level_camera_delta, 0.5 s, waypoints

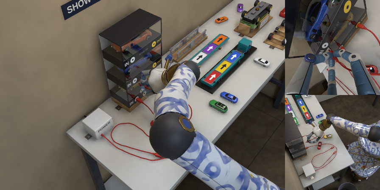R -36 793 787, -56 67 49, 51 74 -44, 5, tips 0 -7 143, 11 4 145, -12 4 145. Base. Camera 955, -4 73 68, 100 6 0

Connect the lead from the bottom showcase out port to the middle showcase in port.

R492499509500499499497t500503499i477496486m523495486 B500500500
